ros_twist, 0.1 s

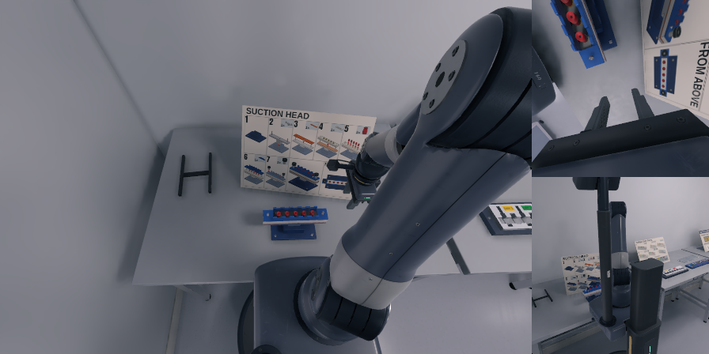R 335 -112 136, 1 1 -100, 100 -2 1, 42. Base. Head -2 56. Camera 11 151 744, 56 -2 -83, -3 -100 0

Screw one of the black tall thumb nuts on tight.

twist: {linear: {x: 0.047, y: -0.229, z: -0.032}, angular: {x: 0.01, y: 0.00, z: -0.10}}
gripper: {position: 0.042}
cmd_vel: {linear: {x: 0.000, y: 0.000}, angular: {z: 0.00}}
head: {pan: 0.00, tilt: 0.00}
